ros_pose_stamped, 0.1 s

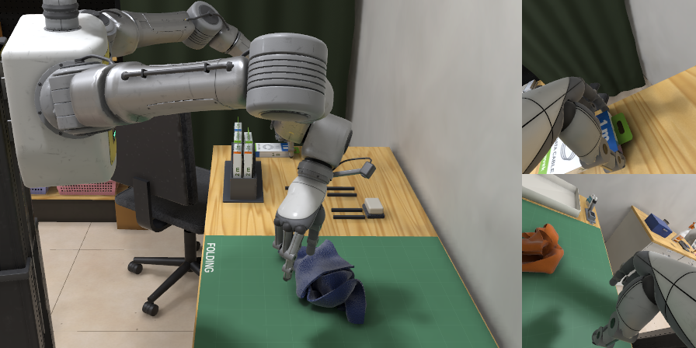R 446 -337 1014, -1 0 -100, -72 -70 1, 53, tips 11 4 134, 16 99 135, 7 47 80, -11 44 71. L 690 567 839, 17 -1 -99, -13 -99 -1, 48, tips 11 -6 134, 16 -94 136, 7 -47 80, -11 -43 71. Base. Camera 143 -1241 1636, 22 88 -43, 97 -23 2
right_pose: {position: {x: 0.4459, y: -0.3374, z: 1.0138}, orientation: {x: 0.921, y: -0.389, z: -0.002, w: 0.003}}
right_gripper: {position: 0.0529}
right_thumb: {thumb_x: 0.0109, thumb_y: 0.0038, thumb_z: 0.1342}
right_index: {index_x: 0.0162, index_y: 0.0988, index_z: 0.1353}
right_middle: {middle_x: 0.0066, middle_y: 0.0470, middle_z: 0.0802}
right_ring: {ring_x: -0.0110, ring_y: 0.0438, ring_z: 0.0710}
left_pose: {position: {x: 0.6903, y: 0.5667, z: 0.8390}, orientation: {x: 0.994, y: -0.063, z: 0.087, w: 0.001}}
left_gripper: {position: 0.0482}
left_thumb: {thumb_x: 0.0113, thumb_y: -0.0062, thumb_z: 0.1341}
left_index: {index_x: 0.0164, index_y: -0.0944, index_z: 0.1357}
left_middle: {middle_x: 0.0065, middle_y: -0.0468, middle_z: 0.0799}
left_ring: {ring_x: -0.0107, ring_y: -0.0433, ring_z: 0.0710}
base: {forward: 0.0000, left: 0.0000, turn_left: 0.000}

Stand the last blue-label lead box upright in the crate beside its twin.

right_pose: {position: {x: 0.4455, y: -0.3374, z: 1.0140}, orientation: {x: 0.921, y: -0.389, z: -0.002, w: 0.003}}
right_thumb: {thumb_x: 0.0107, thumb_y: 0.0038, thumb_z: 0.1341}
right_index: {index_x: 0.0162, index_y: 0.0982, index_z: 0.1353}
right_middle: {middle_x: 0.0066, middle_y: 0.0471, middle_z: 0.0804}
right_ring: {ring_x: -0.0110, ring_y: 0.0438, ring_z: 0.0711}
left_pose: {position: {x: 0.6905, y: 0.5670, z: 0.8387}, orientation: {x: 0.994, y: -0.063, z: 0.087, w: 0.001}}
left_gripper: {position: 0.0425}
left_thumb: {thumb_x: 0.0120, thumb_y: -0.0088, thumb_z: 0.1341}
left_index: {index_x: 0.0163, index_y: -0.0919, index_z: 0.1357}
left_middle: {middle_x: 0.0066, middle_y: -0.0468, middle_z: 0.0796}
left_ring: {ring_x: -0.0107, ring_y: -0.0433, ring_z: 0.0709}
base: {forward: -0.0001, left: 0.0000, turn_left: 0.000}
